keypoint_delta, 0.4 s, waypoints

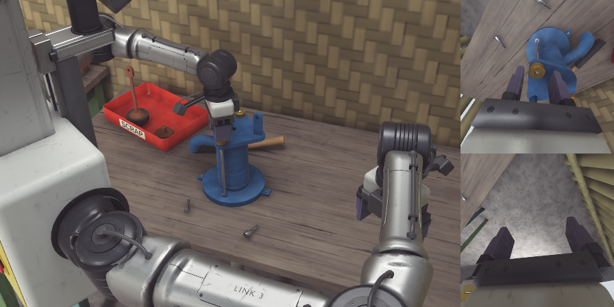R 243 726 710, 0 100 0, 62 0 -79, 94. L -59 847 1176, -1 100 0, -24 0 97, 45. Base. Camera 1083, -3 62 79, 100 4 0

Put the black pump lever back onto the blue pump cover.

R500500500 L493432535464500485537500512 B500500500
